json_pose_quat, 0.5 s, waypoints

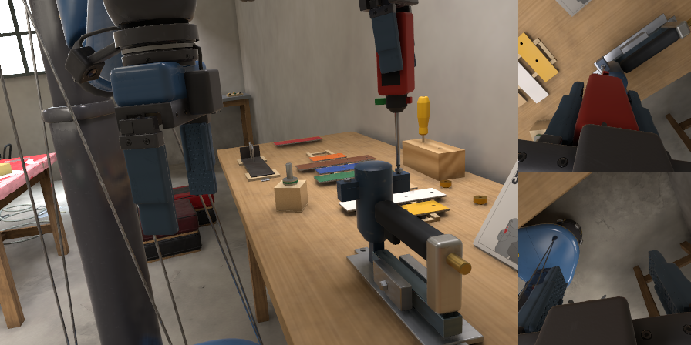R 324 -504 214, 0 0 -100, 0 -100 0, 94. L 545 -221 310, 11 -5 -99, -41 -91 0, 46. Base. Camera 483 -848 328, -23 94 -25, 97 21 -11
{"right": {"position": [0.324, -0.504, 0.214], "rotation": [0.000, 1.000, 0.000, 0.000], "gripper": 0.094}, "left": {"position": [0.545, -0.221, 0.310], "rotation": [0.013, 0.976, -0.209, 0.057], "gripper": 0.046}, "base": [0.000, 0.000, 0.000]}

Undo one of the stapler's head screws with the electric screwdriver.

{"right": {"position": [0.325, -0.505, 0.213]}, "left": {"position": [0.518, -0.232, 0.337], "rotation": [0.012, 0.976, -0.209, 0.056], "gripper": 0.036}}
